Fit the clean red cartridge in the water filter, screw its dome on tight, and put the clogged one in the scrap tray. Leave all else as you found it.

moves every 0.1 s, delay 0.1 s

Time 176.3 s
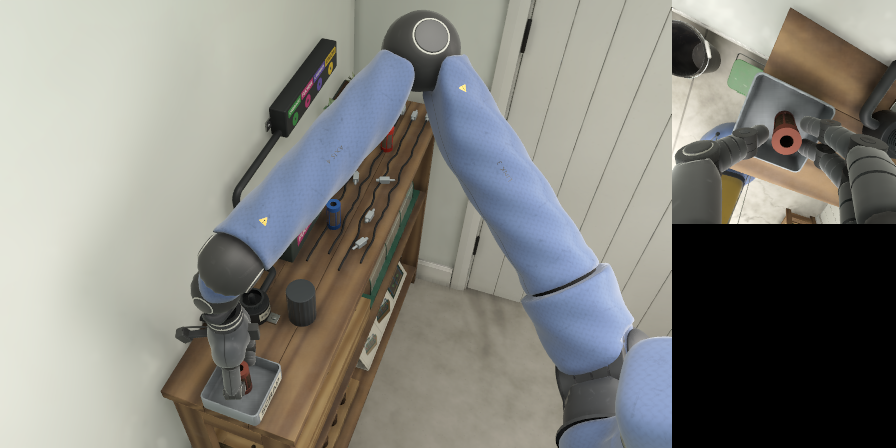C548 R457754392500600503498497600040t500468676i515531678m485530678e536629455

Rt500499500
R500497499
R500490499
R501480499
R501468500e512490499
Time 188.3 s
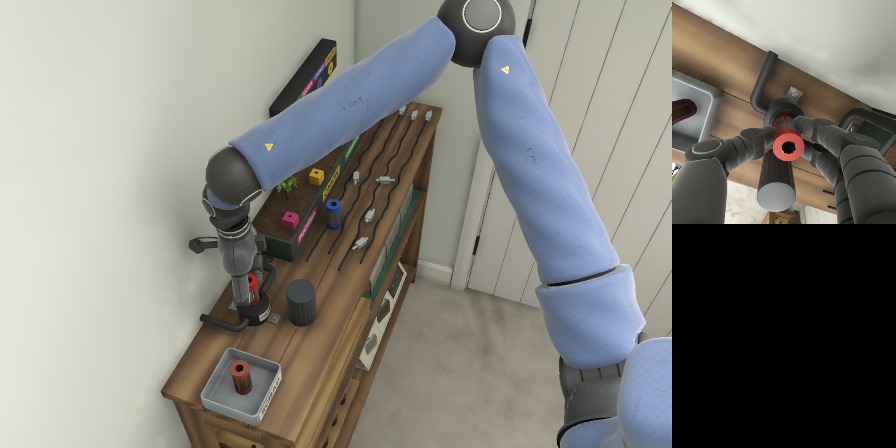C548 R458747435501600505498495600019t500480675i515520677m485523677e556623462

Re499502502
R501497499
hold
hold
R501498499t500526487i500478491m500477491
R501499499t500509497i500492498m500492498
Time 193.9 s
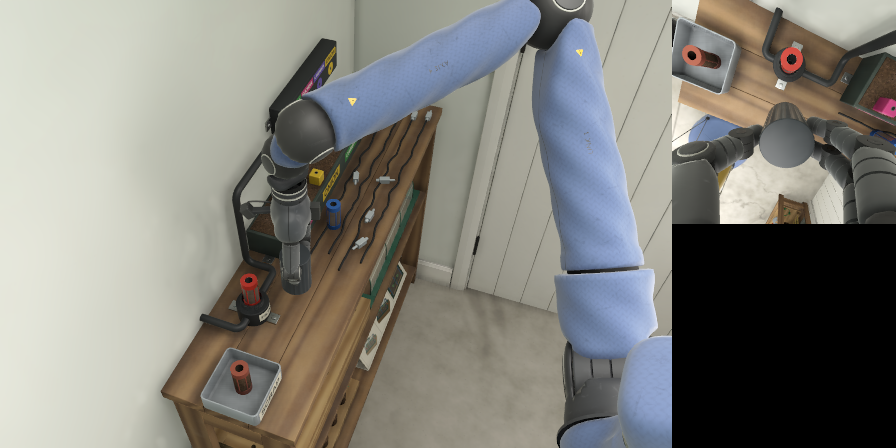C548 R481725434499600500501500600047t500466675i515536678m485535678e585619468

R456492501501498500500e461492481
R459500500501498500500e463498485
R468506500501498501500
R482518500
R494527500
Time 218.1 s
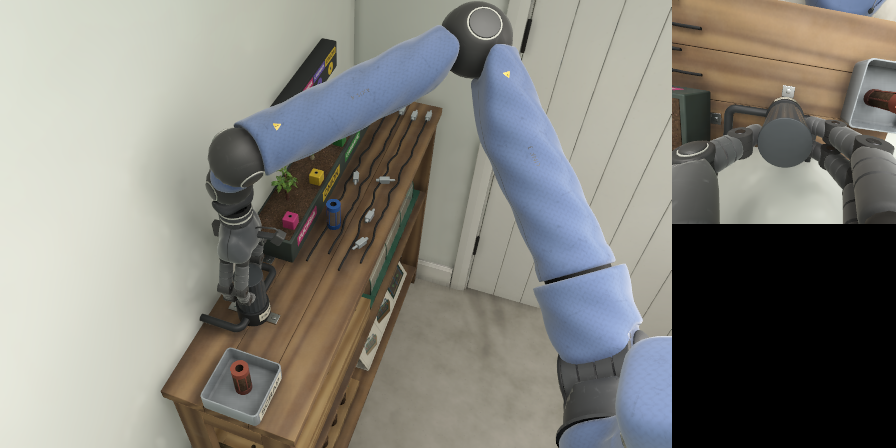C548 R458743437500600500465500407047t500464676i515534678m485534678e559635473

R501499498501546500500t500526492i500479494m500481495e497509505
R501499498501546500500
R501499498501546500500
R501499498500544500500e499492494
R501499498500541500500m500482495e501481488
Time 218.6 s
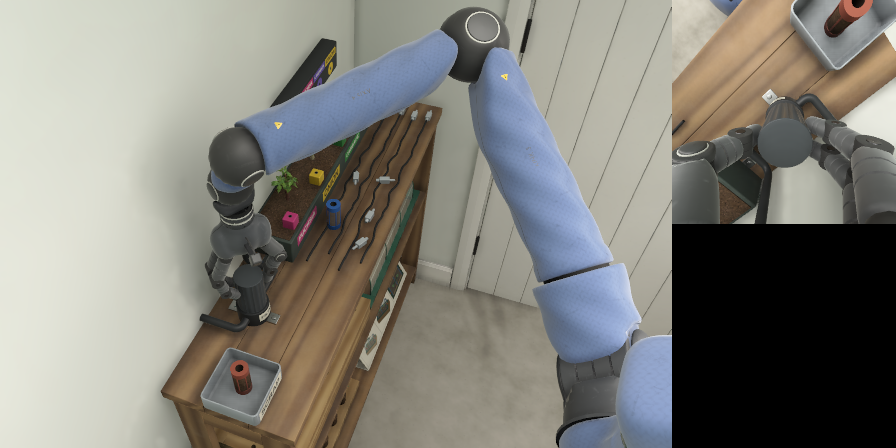C548 R459743436500600500403499476047t500464676i515534678m485534678e559637474

R501499498501532500500
R501498498500523500500
R501498499500513500500m500481495
hold
Rt500527491m500479494
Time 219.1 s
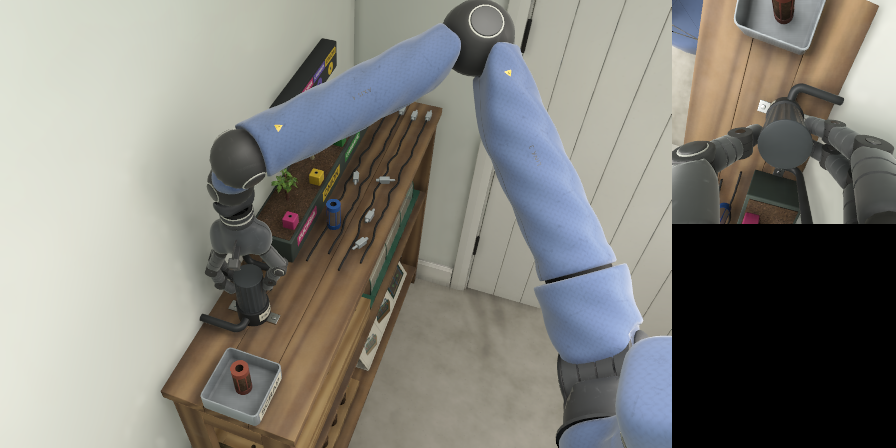C548 R459743436500600500400499510047t500464676i515533678m485535678e560633472

hold
Rt500522494i500483496m500483496
R500499500500502500500t500509498i500494499m500493499
R500500500500500500500t500499500i500501500m500501500
Rt500498500i500502500m500502500
Rt500497500i500503500m500503500
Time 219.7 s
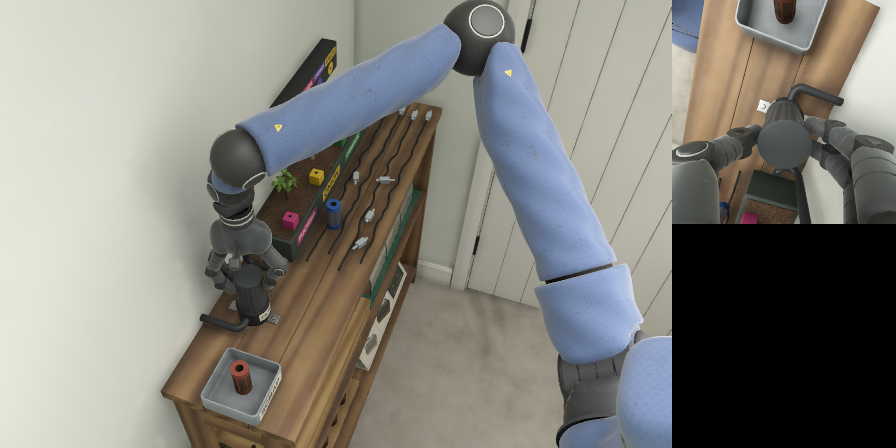C548 R459743436499600500400499508049t500463676i515534678m485536678e560633472

Rt500497500i500504500m500504500
R501498499t500491500i500510500m500508500
R501492498
R501484498500500500500t500495500i500506500m500505500e502488492
R501474498500497500500e505476484
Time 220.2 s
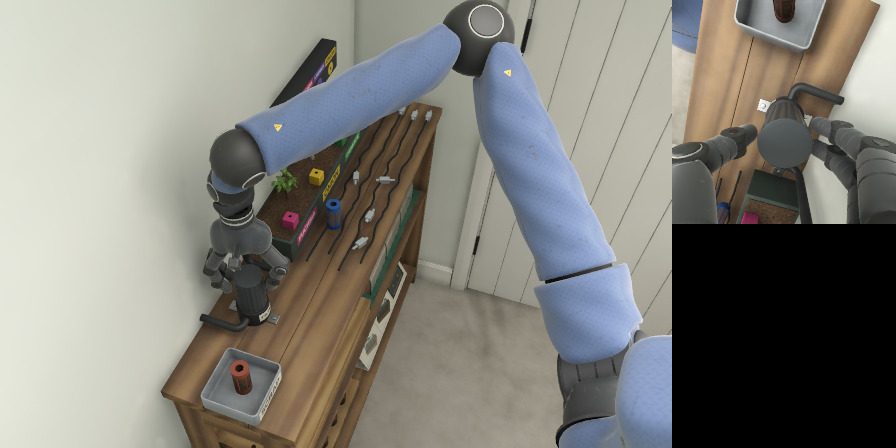C548 R459743436500600500400500509066t500454676i515544678m485543678e560633472

R502466498500494500500e507476485
R508463497500490500500
R516464494500487500500
R525470490500485499500
R532478487500485499500e528480491
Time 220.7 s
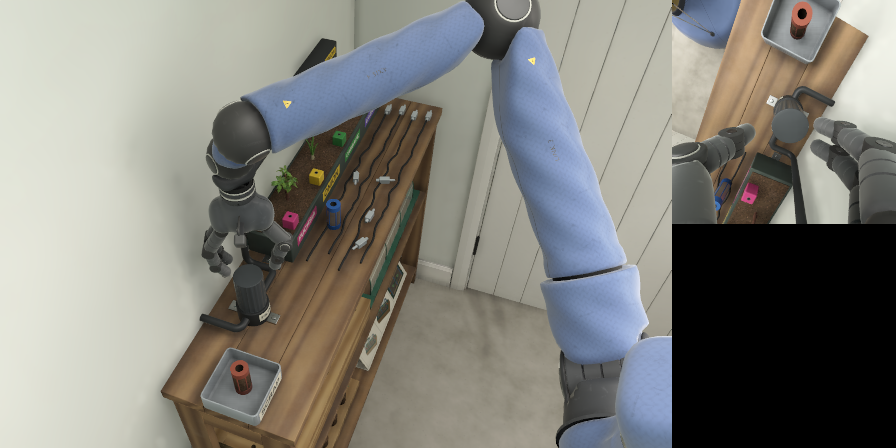C548 R463724434499600500400499492070t500453676i515546678m485545678e570619465

R529485488500486500500e527482492
R522489491500486500500
R512495495500491499500
hold
hold
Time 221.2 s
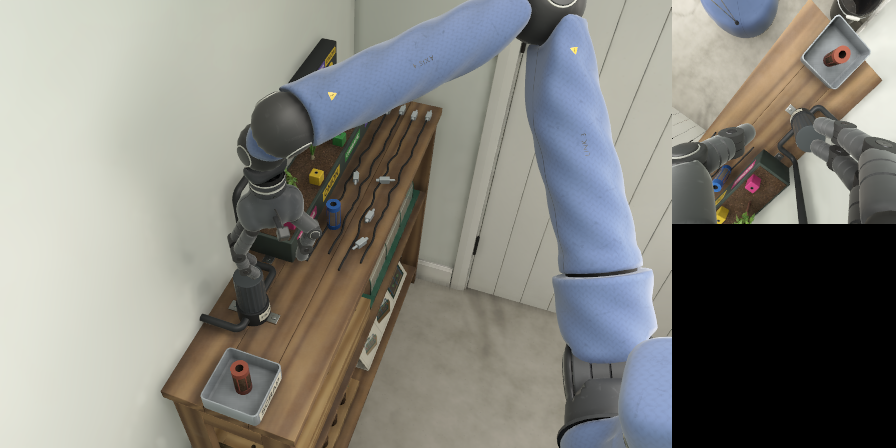C548 R475719430500600500405500470070t500453676i515546678m485545678e579614462

hold
hold
hold
R501498499
hold
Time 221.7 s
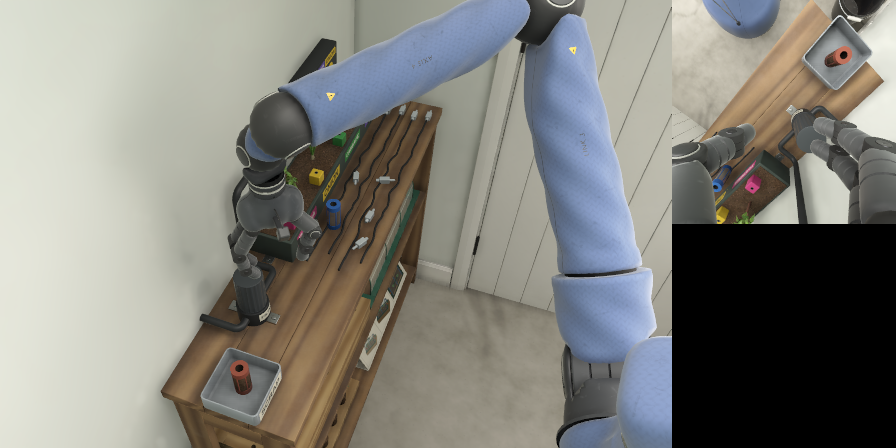C548 R475719430500600500405500470070t500453676i515546678m485545678e579614462

hold
hold
hold
hold
hold
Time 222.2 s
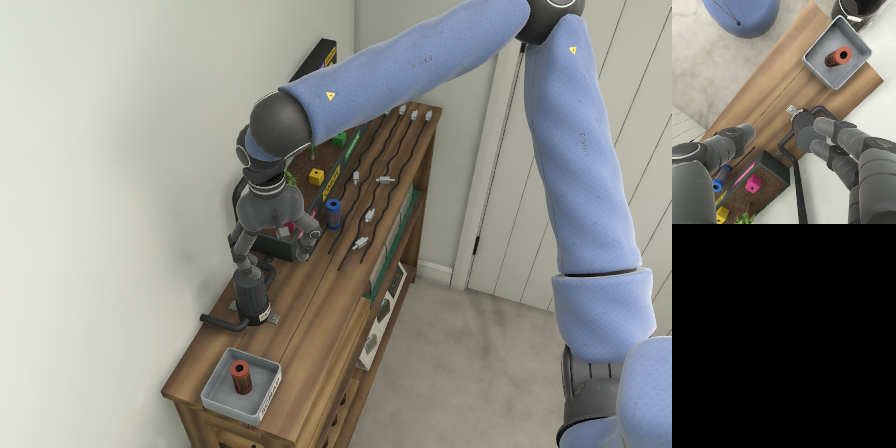C548 R475719430500600500405500470070t500453676i515546678m485545678e579614462

hold
hold
hold
hold
hold
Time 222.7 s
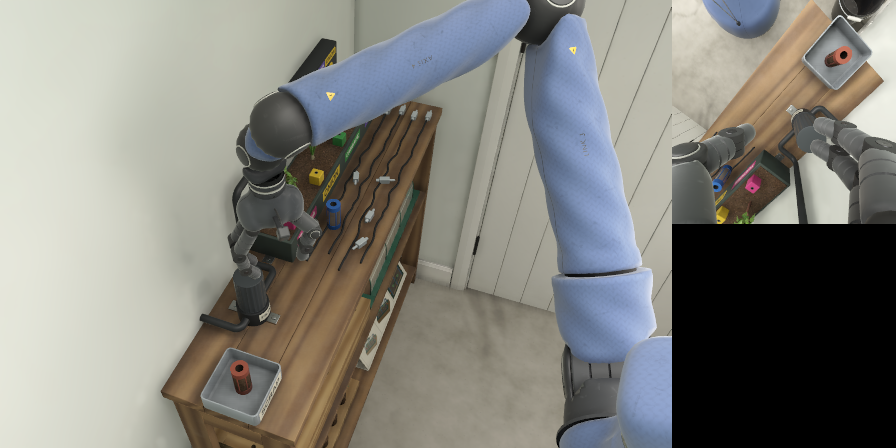C548 R475719430500600500405500470070t500453676i515546678m485545678e579614462

done
